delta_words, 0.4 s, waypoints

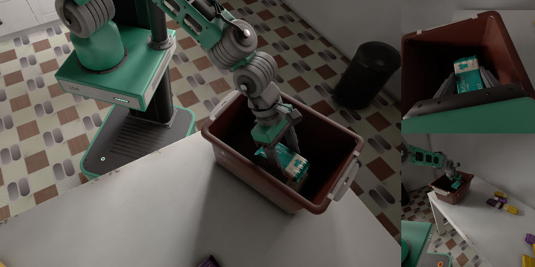R 229 666 342, 42 84 -34, -64 0 -77, 65. Camera 769, 1 84 54, 100 -1 0

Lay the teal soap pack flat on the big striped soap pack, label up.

R right 14 down 46 near 2 cw 1 close 10
